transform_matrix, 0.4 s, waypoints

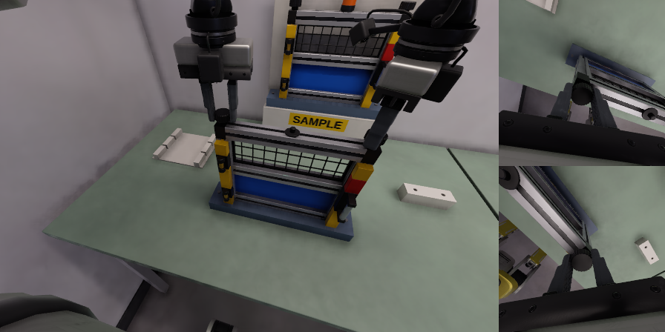R 424 -116 291, 0 -1 -100, 90 -44 0, 30. L 423 155 291, 0 0 -100, 17 -99 0, 30. Base. Head 15 45. Camera 119 21 480, 68 18 -71, 26 -97 0
right matrix: 0.443 0.896 -0.001 0.424 0.896 -0.443 -0.008 -0.116 -0.008 0.002 -1.000 0.291; gripper: 0.030
left matrix: 0.986 0.168 0.002 0.423 0.168 -0.986 -0.003 0.155 0.001 0.003 -1.000 0.291; gripper: 0.030
base: 0.000 0.000 0.000
head: 0.260 0.785

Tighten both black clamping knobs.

right matrix: 0.983 0.184 -0.007 0.424 0.184 -0.983 -0.004 -0.116 -0.008 0.003 -1.000 0.290; gripper: 0.000
left matrix: 0.735 -0.678 0.000 0.423 -0.678 -0.735 -0.002 0.155 0.001 0.002 -1.000 0.291; gripper: 0.000
